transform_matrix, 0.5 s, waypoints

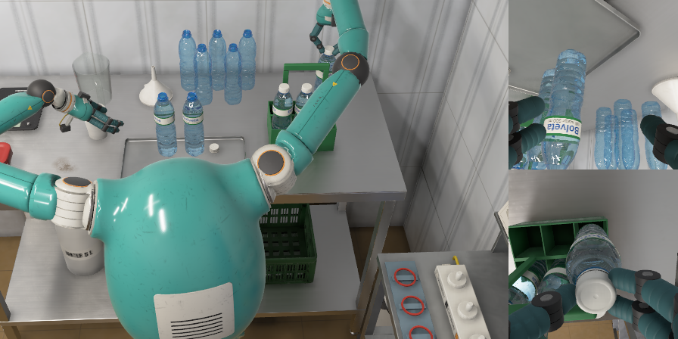R 476 -508 316, -3 -1 -100, -18 -98 2, 20, tips 0 -19 144, 12 19 146, -12 17 145. L 439 148 184, 28 -66 -69, 92 40 -2, 73, tips 0 45 145, 12 -45 146, -12 -44 146. Base. Camera -1000 69 1384, 68 -17 -71, -21 -98 3
right matrix: 0.984 -0.179 -0.027 0.476 -0.179 -0.984 -0.012 -0.508 -0.025 0.016 -1.000 0.316; gripper: 0.020; thumb: 0.000 -0.019 0.144; index: 0.012 0.019 0.146; middle: -0.012 0.017 0.145
left matrix: -0.291 0.915 0.278 0.439 0.631 0.402 -0.663 0.148 -0.719 -0.017 -0.695 0.184; gripper: 0.073; thumb: 0.000 0.045 0.145; index: 0.012 -0.045 0.146; middle: -0.012 -0.044 0.146
base: 0.000 0.000 0.000

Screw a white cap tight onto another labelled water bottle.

right matrix: 0.984 -0.179 -0.027 0.475 -0.179 -0.984 -0.011 -0.507 -0.024 0.016 -1.000 0.314; gripper: 0.006; thumb: 0.000 0.015 0.125; index: 0.012 -0.013 0.130; middle: -0.012 -0.013 0.129
left matrix: -0.291 0.915 0.278 0.439 0.631 0.402 -0.664 0.149 -0.719 -0.017 -0.694 0.184; thumb: 0.000 0.046 0.145; middle: -0.012 -0.045 0.146
